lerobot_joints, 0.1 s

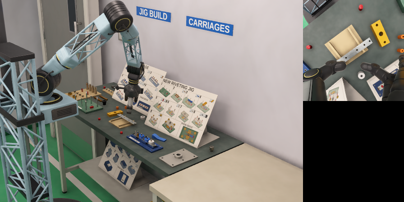R joints 47 47 49 123 -45 39 -16, 567 -25 76, -9 14 -99, 65 76 5, 37, tips 0 -31 158, 30 124 157, 0 29 160, -30 125 157. Torso joints 528. Base. Camera -753 -1840 1011, 59 72 -36, 77 -64 0
{"j1.pos": 46.9, "j2.pos": 46.7, "j3.pos": 49.5, "j4.pos": 123.0, "j5.pos": -45.4, "j6.pos": 38.5, "j7.pos": -16.0, "grip.pos": 25, "thumb_x.pos": 0.0, "thumb_y.pos": -31.5, "thumb_z.pos": 157.9, "index_x.pos": 30.3, "index_y.pos": 124.3, "index_z.pos": 156.9, "middle_x.pos": 0.0, "middle_y.pos": 29.2, "middle_z.pos": 160.4, "ring_x.pos": -30.3, "ring_y.pos": 125.0, "ring_z.pos": 156.6, "t1.pos": 528.3, "forward.pos": 0.0, "left.pos": 0.0, "turn_left.pos": 0.0}

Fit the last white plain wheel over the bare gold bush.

{"j1.pos": 44.1, "j2.pos": 53.6, "j3.pos": 52.4, "j4.pos": 115.2, "j5.pos": -48.6, "j6.pos": 49.0, "j7.pos": -35.0, "grip.pos": 24, "thumb_x.pos": 0.0, "thumb_y.pos": -31.4, "thumb_z.pos": 157.9, "index_x.pos": 30.3, "index_y.pos": 124.1, "index_z.pos": 157.1, "middle_x.pos": 0.0, "middle_y.pos": 29.2, "middle_z.pos": 160.3, "ring_x.pos": -30.3, "ring_y.pos": 125.3, "ring_z.pos": 156.2, "t1.pos": 528.3, "forward.pos": 0.1, "left.pos": 0.0, "turn_left.pos": 0.0}
